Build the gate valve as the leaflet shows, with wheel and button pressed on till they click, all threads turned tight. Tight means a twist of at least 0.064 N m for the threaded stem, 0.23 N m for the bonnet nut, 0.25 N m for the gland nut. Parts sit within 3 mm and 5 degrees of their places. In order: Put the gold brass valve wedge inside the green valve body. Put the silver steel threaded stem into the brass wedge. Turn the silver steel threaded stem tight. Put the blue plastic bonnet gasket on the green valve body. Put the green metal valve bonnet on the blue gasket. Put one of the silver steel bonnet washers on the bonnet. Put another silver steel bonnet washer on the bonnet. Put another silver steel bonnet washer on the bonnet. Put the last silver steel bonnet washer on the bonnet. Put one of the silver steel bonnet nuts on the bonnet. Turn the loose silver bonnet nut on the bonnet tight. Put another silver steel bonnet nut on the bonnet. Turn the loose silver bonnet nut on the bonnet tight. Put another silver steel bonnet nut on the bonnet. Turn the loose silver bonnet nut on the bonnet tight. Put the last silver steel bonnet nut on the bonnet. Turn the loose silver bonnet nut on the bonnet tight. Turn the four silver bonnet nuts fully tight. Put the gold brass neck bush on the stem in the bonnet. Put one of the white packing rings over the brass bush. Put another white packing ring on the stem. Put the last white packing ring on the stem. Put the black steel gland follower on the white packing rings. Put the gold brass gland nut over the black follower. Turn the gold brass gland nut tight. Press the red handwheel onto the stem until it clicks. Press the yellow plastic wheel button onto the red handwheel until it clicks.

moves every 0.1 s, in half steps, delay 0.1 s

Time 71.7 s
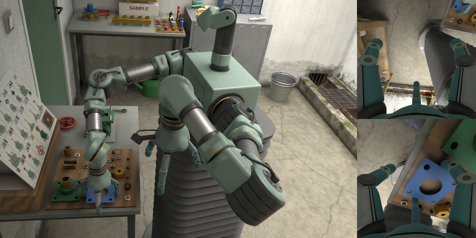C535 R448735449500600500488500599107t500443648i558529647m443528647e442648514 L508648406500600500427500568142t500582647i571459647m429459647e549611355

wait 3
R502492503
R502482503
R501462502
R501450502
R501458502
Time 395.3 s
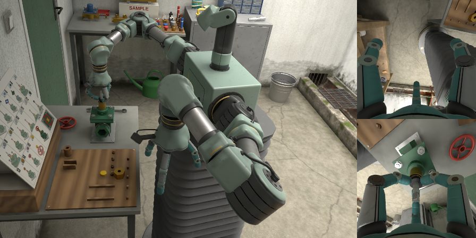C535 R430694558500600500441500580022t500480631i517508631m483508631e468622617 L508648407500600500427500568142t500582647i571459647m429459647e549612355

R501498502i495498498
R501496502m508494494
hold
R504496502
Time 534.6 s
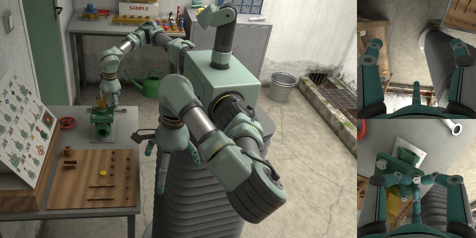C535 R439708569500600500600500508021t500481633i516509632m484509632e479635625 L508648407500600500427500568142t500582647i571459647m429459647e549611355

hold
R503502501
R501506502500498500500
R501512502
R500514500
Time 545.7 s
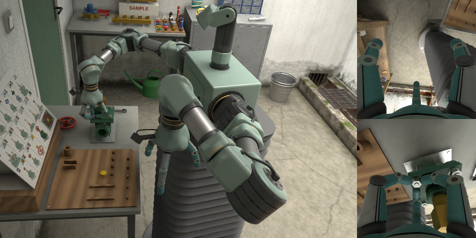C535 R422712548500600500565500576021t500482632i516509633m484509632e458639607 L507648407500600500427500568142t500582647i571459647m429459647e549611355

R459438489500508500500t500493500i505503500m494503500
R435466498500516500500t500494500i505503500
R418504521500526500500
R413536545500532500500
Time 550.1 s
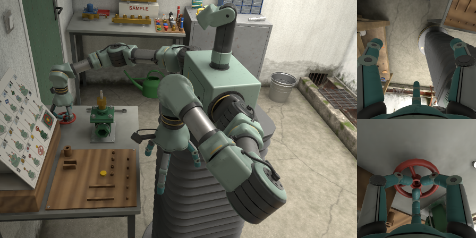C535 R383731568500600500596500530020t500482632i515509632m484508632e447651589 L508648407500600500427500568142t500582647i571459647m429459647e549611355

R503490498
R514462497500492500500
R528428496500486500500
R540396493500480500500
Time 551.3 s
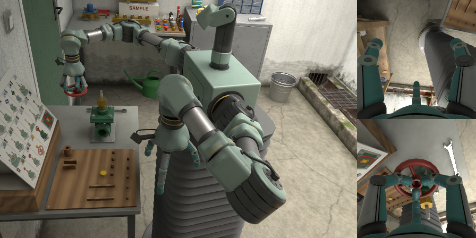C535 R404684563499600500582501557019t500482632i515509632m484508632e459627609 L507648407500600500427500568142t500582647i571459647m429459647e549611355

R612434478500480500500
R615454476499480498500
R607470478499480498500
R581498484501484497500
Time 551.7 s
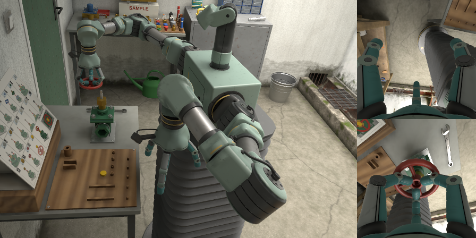C535 R424674560499600500574501567019t500482632i515509632m484508632e467624616 L508648407500600500427500568142t500582647i571459647m429459647e549611355

R551520489501490497500
R527524494
hold
hold
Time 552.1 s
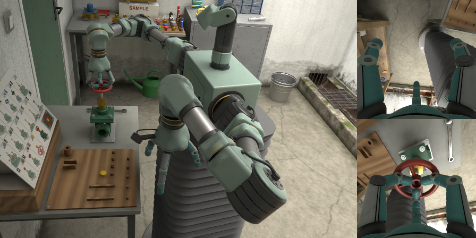C535 R430678558500600500572500570019t500482632i515509632m484508632e468625617 L507648407500600500427500568142t500582647i571459647m429459647e549611355

R502496499i478485479m525489478
hold
hold
R502498499
R503500501500498500500
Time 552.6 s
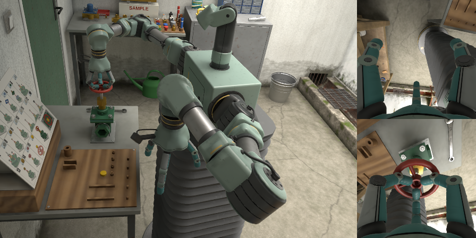C535 R430678558500600500572500570020t500482632i515509632m484508632e468625617 L507648407500600500427500568142t500582647i571459647m429459647e549611355

R503504501
R503508501
R503510501
R503510501
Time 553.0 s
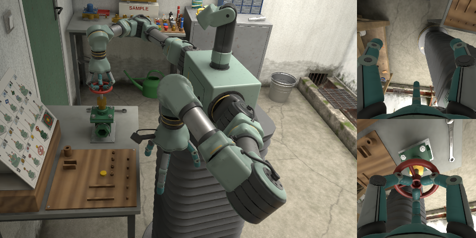C535 R430679558500600500571500570020t500482632i515509632m484508632e468626617 L507648407500600500427500568142t500582647i571459647m429459647e549611355

R503510501
R502510499
R502510499
R502506499
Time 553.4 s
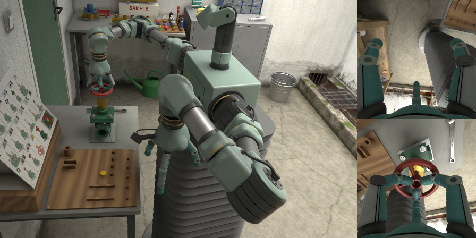C535 R430682558500600500571500570020t500482632i515509632m484508632e468627617 L507648407500600500427500568142t500582647i571459647m429459647e549611355

hold
R503500501
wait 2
Rt500522483i472482470m530486468
R503506501t500525479i469480463m533484462
R503510501m533484461
R503514501
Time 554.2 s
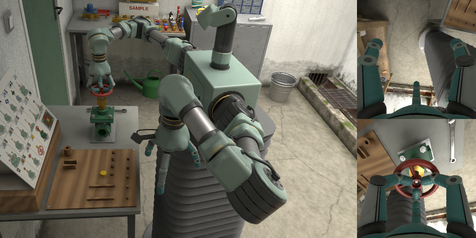C535 R430682558500600500571500571019t500483631i515509632m484509632e468627618 L508648407500600500427500568142t500582647i571459647m429459647e549611355

R503518501
R501522502i469480462
R501526502t500525478i468481461m532482462
hold
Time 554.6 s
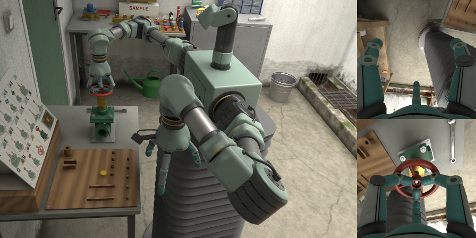C535 R430682558499600500571500570019t500483631i515510632m484509632e468627617 L508648406500600500427500568142t500582647i571459647m429459647e549611355

hold
hold
R501518502
R502512503
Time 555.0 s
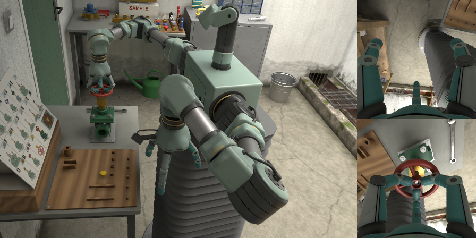C535 R430682558500600500571500571019t500483631i515510632m484509632e468627617 L508648406500600500427500568142t500582647i571459647m429459647e549611355

R502508503
R502502503
R503496501
R503492501
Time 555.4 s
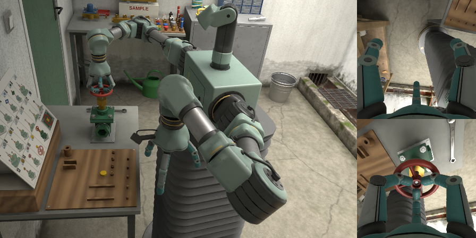C535 R430682558500600501571499571019t500483631i515510632m484509632e468627617 L507648406500600500427500568142t500582647i571459647m429459647e549611355

R503490501
hold
hold
R504496500
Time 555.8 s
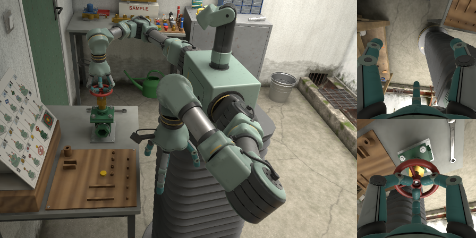C535 R430682558500600500571500571019t500483632i515509632m484509632e468627617 L507648407500600500427500568142t500582647i571459647m429459647e549611355

R504496500500500500500
hold
hold
hold
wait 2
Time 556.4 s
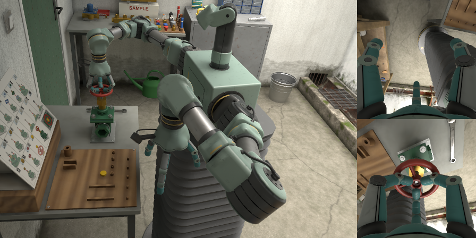C535 R430682558500600500571500571019t500483632i515509633m484509632e468627618 L507648407500600500427500568142t500582647i571459647m429459647e549611355

hold
Rt500524479i469481463m532483464
R503498501t500513491i482489485m519490486
Rt500499500i499500500m501500500
Rt500498500i501501500m499501500
Rt500497500i502502500m498502500
Rt500496500i503502500m497502500
R502498499t500495500i505503500m495503500
Rt500495500i505502500m496502500
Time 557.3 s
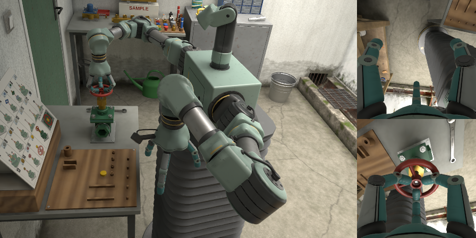C535 R430682558500600500571500571026t500479632i517511633m481510633e468627618 L507648407500600500427500568142t500582647i571459647m429459647e549611355

Rm498501500
Rt500498501i501500500
Rt500500501i501500500
R503478494m500501500
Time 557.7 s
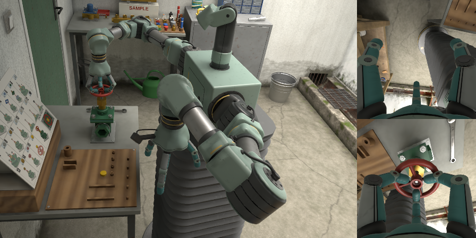C535 R430682558500600500571500571033t500475632i521513633m478512633e468627617 L507648407500600500427500568142t500582647i571459647m429459647e549611355

R505446481498502501500
R511438450498504501500
R518456414500506500500
R525486385502506499500
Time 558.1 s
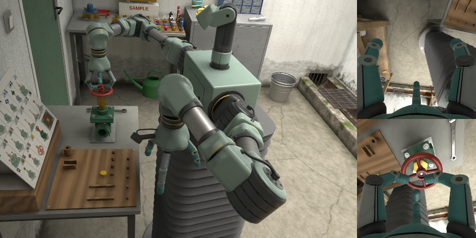C535 R432674551500600499572501569034t500475633i522513633m478513633e464624613 L508648407500600500427500568142t500582647i571459647m429459647e549611355

R527508372500506500500
R526528375500508500500
R525546382500508500500
R524562392500508500500
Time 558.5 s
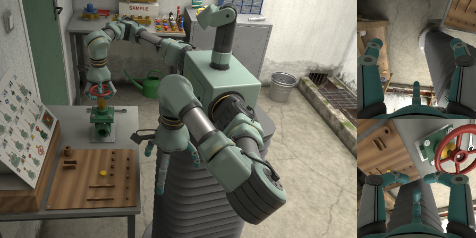C535 R436678528500600501575500566034t500475633i522513633m478513633e450625597 L507648406500600500427500568142t500582647i571459647m429459647e549611355

R522576400498508501500
R521586408498508501500
R520592413498508501500
R520594413498506501500
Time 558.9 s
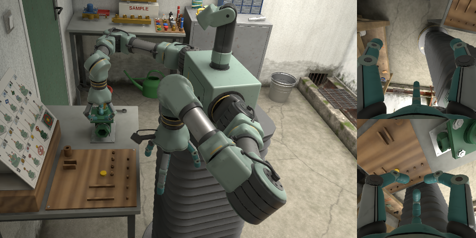C535 R439693511500600501578500562034t500475633i522513633m478513633e441635581 L508648406500600500427500568142t500582647i571459647m429459647e549611355

R518594414498508501500
R518594414498508501500
R519594416500508500500
R517590421498508501500
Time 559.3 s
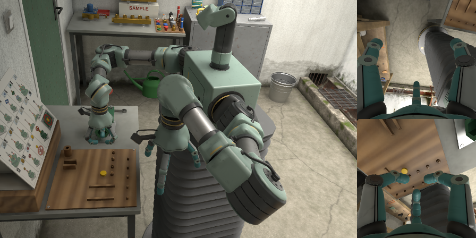C535 R442708497500600500581500559034t500475633i522513633m478513633e439645569 L507648406500600500427500568142t500582647i571459647m429459647e549611355

R516586431498508501500
R511576450498506501500
R508566470
R505546488
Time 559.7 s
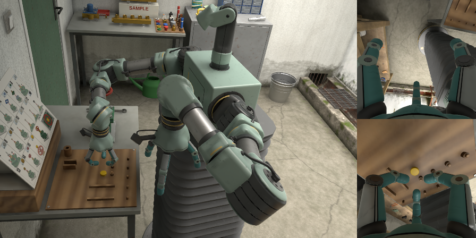C535 R444724485500600500583500555034t500475633i522513633m478513633e439656556 L508648406500600500427500568142t500582647i571459647m429459647e549611355

hold
hold
R501498502
hold
hold
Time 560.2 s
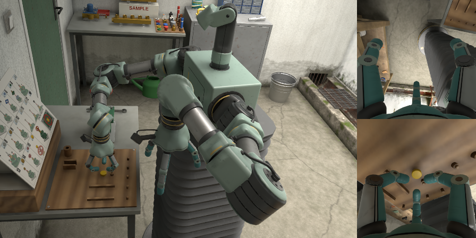C535 R445729484500600500583500555034t500475633i522513633m478513633e440661554 L508648406500600500427500568142t500582647i571459647m429459647e549611355

hold
hold
R500496504
hold
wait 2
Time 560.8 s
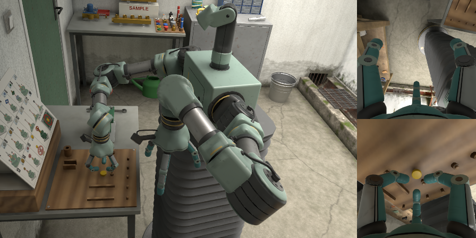C535 R445728484500600500583500555034t500475633i522513633m478513633e440660554 L508648406500600500427500568142t500582647i571459647m429459647e549611355

hold
Re493478495
Re487456489
Re483440482
Re485438481
Re486440480
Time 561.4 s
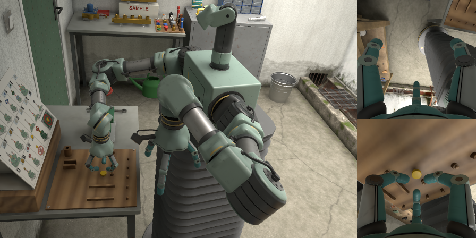C535 R445728484500600500583500555034t500475633i522513633m478513633e437651552 L508648406500600500427500568142t500582647i571459647m429459647e549611355

Re489444481
hold
Re497480490
hold
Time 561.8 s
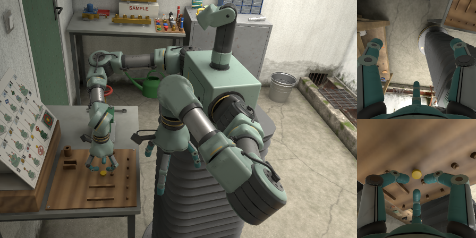C535 R444728484500600500583500555034t500475633i522513633m478513633e436644549 L508648406500600500427500568142t500582647i571459647m429459647e549611355

hold
hold
R500524504
R500548504
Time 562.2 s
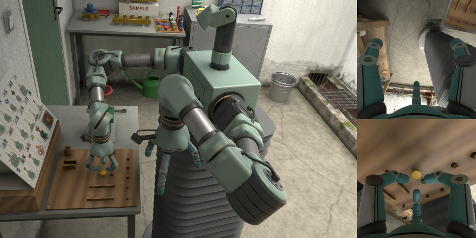C535 R445728484500600500583500555034t500475633i522513633m478513633e436644549 L508648406500600500427500568142t500582647i571459647m429459647e549611355

R500554504
R499536503
R499516503
hold
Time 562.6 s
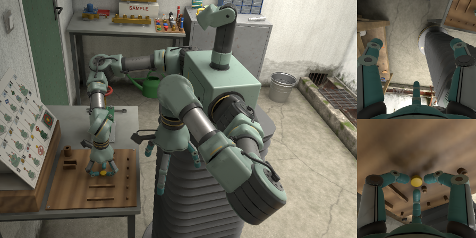C535 R444737484500600500583500555034t500475633i522513633m478513633e437649548 L507648406500600500427500568142t500582647i571459647m429459647e549611355

hold
Rt500504500i496498500m504498500
Rt500505500i495497500m504497500
Rt500505500m504497500
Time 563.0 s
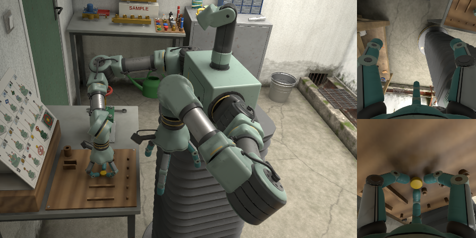C535 R444737484500600500583500555029t500478633i519511633m481511633e437650548 L508648406500600500427500568142t500582647i571459647m429459647e549611355

Rt500504500i495497500m504497500
Rt500503500i495497500m505497500
Rt500499499i499499499m501499499
Rt500506495i490494492m510494492
Rt500513490i481489484m519489484
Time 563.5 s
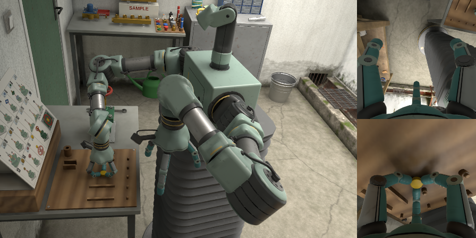C535 R444737484500600500583500555023t500480633i517509634m483509633e437650548 L508648406500600500427500568142t500582647i571459647m429459647e549611355

Rt500518487i476487478m524487479
R501490502i477487480
R502482503m523488481
R501462502
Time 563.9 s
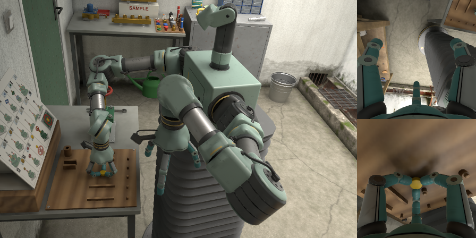C535 R444737484500600500583500555020t500481631i516509632m484509631e436649549 L507648406500600500427500568142t500582647i571459647m429459647e549611355

R504452502
R501458502
hold
hold
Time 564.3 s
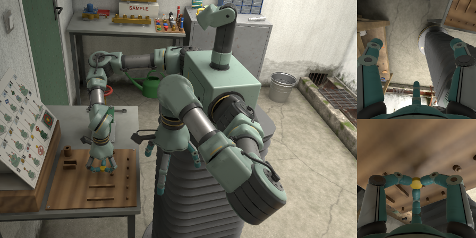C535 R444730484499600500583501555020t500481631i516509632m484509631e436645549 L508648406500600500427500568142t500582647i571459647m429459647e549611355

hold
R498470522500496500500
R495442544500492500500
R489414566500488500500
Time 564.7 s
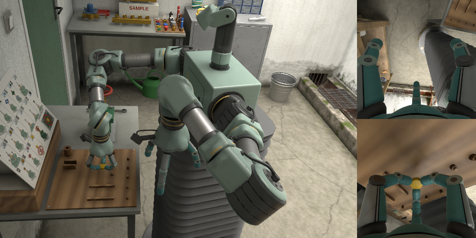C535 R444727486500600500583500556020t500481631i516509632m484509631e436644550 L507648406500600500427500568142t500582647i571459647m429459647e549611355

R489404578500486500500
R488396580500486500500
R488394580500486500500
R487396579502486499500
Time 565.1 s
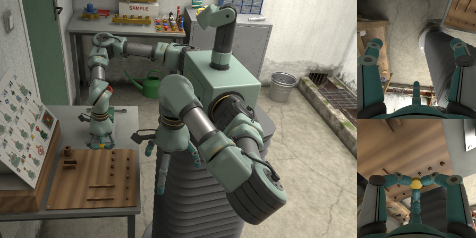C535 R441708501499600499577501564020t500481631i516509632m484509631e438628568 L508648406500600500427500568142t500582647i571459647m429459647e549611355

R488396580502486499500
R488396580502486499500
R488396580500486500500
R485400584500486500500
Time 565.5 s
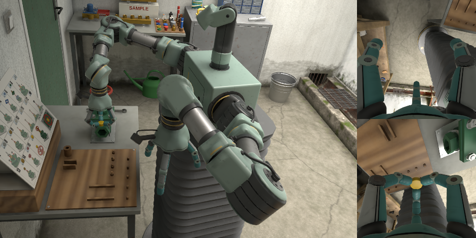C535 R438690515499600500571501570020t500481631i516509632m484509631e444615584 L508648406500600500427500568142t500582647i571459647m429459647e549611355

R487406590500486500500e557448580
R485420600502486499500e561458580
R483434608502486499500
R481454617502486499500
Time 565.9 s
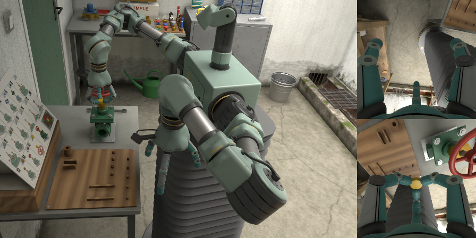C535 R435675532499600500565501576020t500481631i516509632m484509631e456608600 L508648406500600500427500568142t500582647i571459647m429459647e549611355

R479474622500486500500
R481492617500486500500
R483504604502488499500
R488520573502490499500
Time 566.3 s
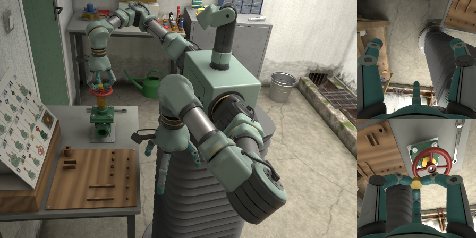C535 R432672551500600499559501581020t500481631i516509632m484509631e465610611 L508648407500600500427500568142t500582647i571459647m429459647e549611355

R492532543
R497528520
hold
R503502501t500517489m522487481
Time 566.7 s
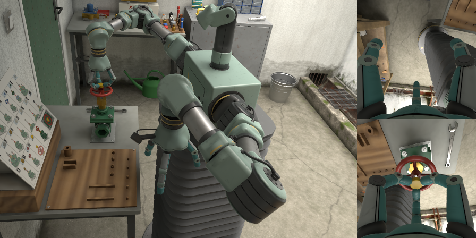C535 R430677559501600500556500583020t500481631i516509632m484509631e470614617 L507648407500600500427500568142t500582647i571459647m429459647e549611355

hold
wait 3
R502496499
R502496496
hold
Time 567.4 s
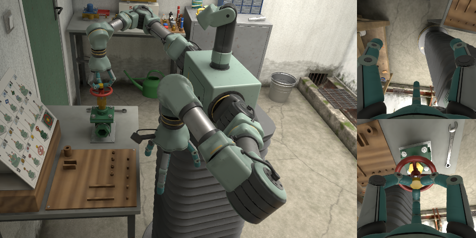C535 R430677559500600500556500583020t500482632i515509632m484509631e470615617 L507648407500600500427500568142t500582647i571459647m429459647e549611355

hold
R503498501
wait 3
R503500501
R503502501
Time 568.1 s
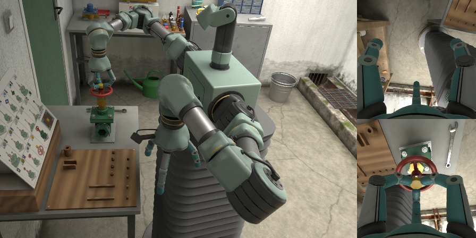C535 R430677558500600500556500583020t500482632i515509632m484509631e470615617 L507648407500600500427500568142t500582647i571459647m429459647e549611355

R503506501
R502508499
R502510499
R502512499
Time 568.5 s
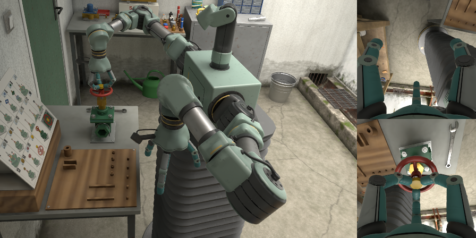C535 R430679558500600500556500583020t500482632i515509632m484509631e470615617 L507648407500600500427500568142t500582647i571459647m429459647e549611355

R503512501
R503508501
hold
hold
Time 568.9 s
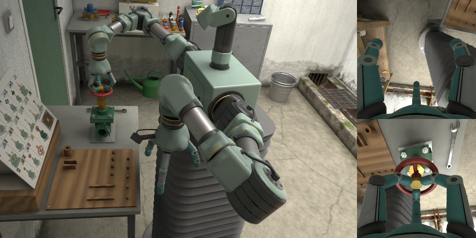C535 R430680558500600500556500583020t500482631i515509632m484509631e470616617 L508648407500600500427500568142t500582647i571459647m429459647e549611355

hold
R503502501t500520486i474484475m526484476
R503506501t500525480i469482465m531482466
R503510501t500525479i469481463m531482465
R503514501m531481464
R503518501500500500500
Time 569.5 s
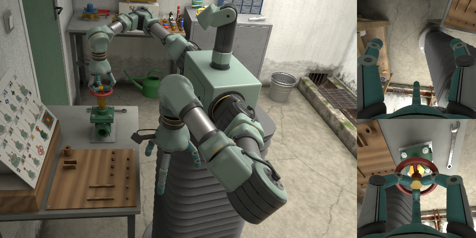C535 R430680558500600500556500583020t500482631i516509631m484509631e470616617 L508648406500600500427500568142t500582647i571459647m429459647e549611355

R502522503
R502526503t500525478i468481463m532482464
hold
hold
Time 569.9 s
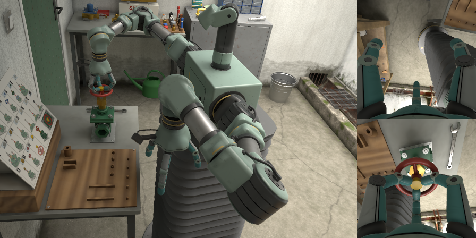C535 R430681558499600500556501583021t500482631i516509631m484509631e469616617 L508648406500600500427500568142t500582647i571459647m429459647e549611355

hold
R502518503
R502512503
R502508503
R502502503
R504498502
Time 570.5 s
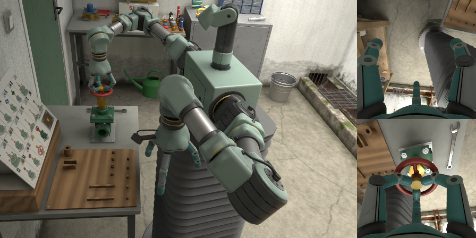C535 R430681558499600500556500583020t500482631i516509631m484509631e469616617 L508648406500600500427500568142t500582647i571459647m429459647e549611355

R504494502
R505492502
hold
hold
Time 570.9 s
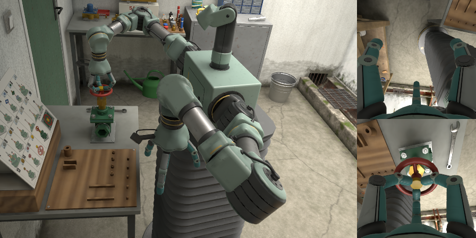C535 R430681558500600500556500583020t500482631i515509632m484509632e470616617 L507648407500600500427500568142t500582647i571459647m429459647e549611355

hold
R504496500
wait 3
Rt500517488i477487480m523487480
Rt500503498i495497497m505497497
Rt500499500i501500500m499500500
R503498501t500497500i502501500m498501500
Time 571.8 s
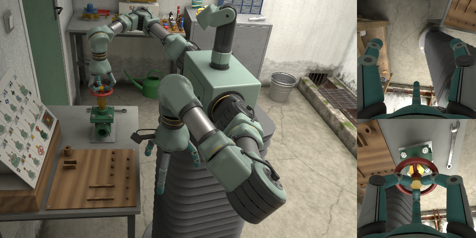C535 R431680558500600500556500583021t500481632i516509632m484509632e470616617 L507648407500600500427500568142t500582647i571459647m429459647e549611355

Rt500497500i503502500m497502500
Rt500494500i505503500m495503500
Rt500493500i505503500m495503500
Rt500496500
